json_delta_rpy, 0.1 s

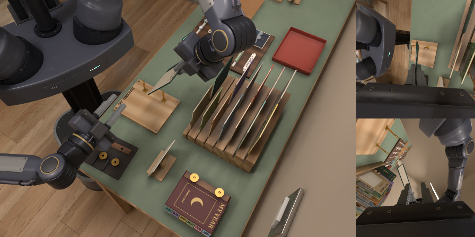R 394 44 1011, -41 91 0, -65 -29 70, 25. L 422 228 1055, -52 -23 -82, 75 33 -57, 2. Base. Camera 827 -42 1654, -41 26 -87, 56 83 -1

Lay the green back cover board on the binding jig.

{"left": {"position": {"x": -2.8, "y": -14.0, "z": -4.9}, "rotation": {"roll": -0.6, "pitch": 2.0, "yaw": -0.4}, "grip": 0.00}}
